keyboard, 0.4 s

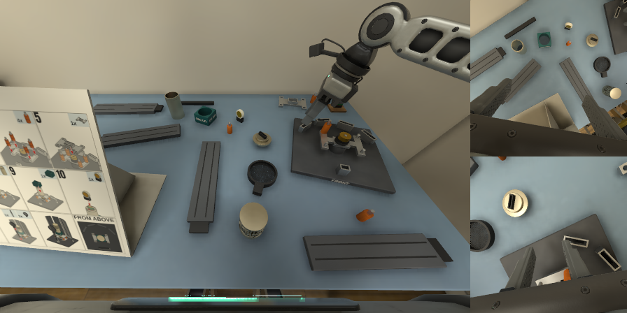R 209 266 374, -28 96 7, 48 7 87, 42. L -196 3 347, 18 97 18, 70 0 -71, 110. Base. Head 0 50. Camera 364, 0 77 64, 100 0 0

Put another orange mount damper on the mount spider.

R> a95 f12 w18 k6 e19 l5
